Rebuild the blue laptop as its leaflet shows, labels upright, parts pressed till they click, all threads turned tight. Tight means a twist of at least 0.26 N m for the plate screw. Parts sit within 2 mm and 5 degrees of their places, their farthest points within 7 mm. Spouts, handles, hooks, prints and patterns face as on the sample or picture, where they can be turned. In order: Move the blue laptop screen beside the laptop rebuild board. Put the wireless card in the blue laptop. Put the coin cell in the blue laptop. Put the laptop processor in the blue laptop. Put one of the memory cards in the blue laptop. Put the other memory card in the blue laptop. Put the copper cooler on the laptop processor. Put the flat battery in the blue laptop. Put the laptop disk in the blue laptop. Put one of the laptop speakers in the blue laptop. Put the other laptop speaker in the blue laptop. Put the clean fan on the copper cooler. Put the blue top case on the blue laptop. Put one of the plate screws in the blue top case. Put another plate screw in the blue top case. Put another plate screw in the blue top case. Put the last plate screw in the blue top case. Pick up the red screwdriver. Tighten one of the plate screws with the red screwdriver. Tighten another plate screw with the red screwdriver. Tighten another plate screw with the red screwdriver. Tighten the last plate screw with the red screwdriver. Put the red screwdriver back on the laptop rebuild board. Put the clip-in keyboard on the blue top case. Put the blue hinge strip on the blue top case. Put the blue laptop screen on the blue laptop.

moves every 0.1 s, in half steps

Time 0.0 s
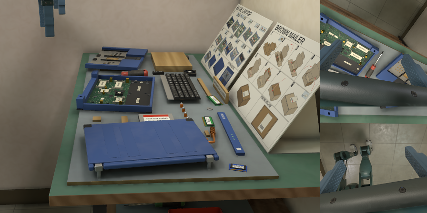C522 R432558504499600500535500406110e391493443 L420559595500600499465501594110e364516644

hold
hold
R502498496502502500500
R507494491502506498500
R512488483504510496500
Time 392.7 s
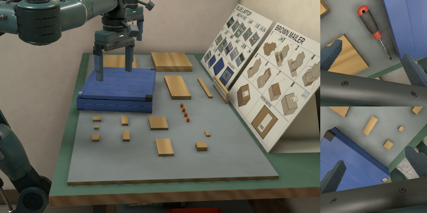C522 R471593531499600500440500420110e440543462 L474592631500600499440499420110e409532666

done
